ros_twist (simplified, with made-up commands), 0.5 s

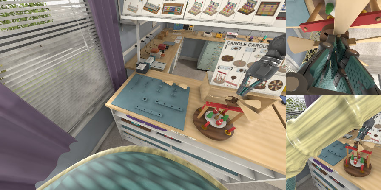R 656 -298 300, -42 21 -89, -40 -92 -3, 4. Camera 125 30 661, 64 26 -72, 38 -93 0

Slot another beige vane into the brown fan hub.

twist: {linear: {x: 0.002, y: 0.000, z: -0.023}, angular: {x: -0.01, y: 0.02, z: 0.00}}
gripper: {position: 0.000}
